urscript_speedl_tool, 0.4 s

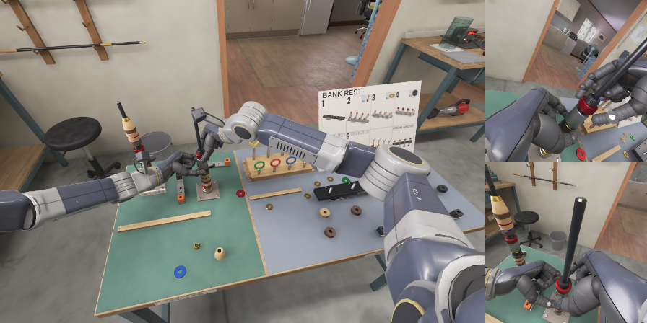R -123 457 487, -48 87 -12, -24 0 97, 20, tips 13 23 124, 15 71 126, 7 44 66, -10 42 58, -22 41 53. L -130 518 487, 92 38 10, 11 0 -99, 14, tips 16 -26 124, 16 -65 126, 6 -45 63, -10 -43 56, -22 -42 50. Base. Head -12 45. Camera 646, 0 71 70, 100 0 0

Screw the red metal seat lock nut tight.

speedl(in_tool([0.000, 0.007, -0.001, 0.63, 0.00, -1.07]), a=5) # right
rq_move(201) # right
set_thumb([0.000, 0.000, 0.000]) # right
set_index([0.000, 0.000, 0.000]) # right
set_middle([0.000, 0.000, 0.011]) # right
set_ring([0.000, -0.002, 0.012]) # right
set_little([0.001, -0.003, 0.011]) # right
speedl(in_tool([0.000, 0.000, 0.000, 0.00, 0.00, 0.00]), a=5) # left
rq_move(255) # left
set_thumb([0.000, 0.000, 0.000]) # left
set_index([0.000, 0.000, 0.000]) # left
set_middle([0.000, 0.000, 0.000]) # left
set_ring([0.000, 0.000, 0.000]) # left
set_little([0.000, 0.000, 0.000]) # left
set_base([0.000, 0.000, 0.000])
set_head([0.00, 0.00])
